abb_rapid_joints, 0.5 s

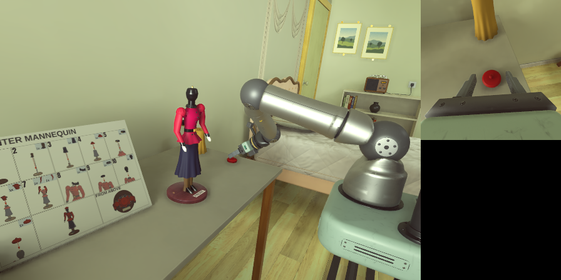R joints -7 74 -58 107 140 66 64, 610 -305 43, 77 -9 -63, -12 -99 0, 67. Torso joints 469. Base. Camera 82 854 487, 48 -83 -29, -85 -52 7
MoveAbsJ [-7.5,74.5,-58.2,106.8,140.2,66.4,64.2], vmax, fine, tool0;
g_MoveTo 66.9;
Set_torso [469.4];
Set_base [0.0,0.0,0.0];

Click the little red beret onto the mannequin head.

MoveAbsJ [-6.6,77.7,-56.9,102.9,142.6,65.0,64.7], vmax, fine, tool0;
Set_torso [468.6];
Set_base [0.0,-0.1,0.0];
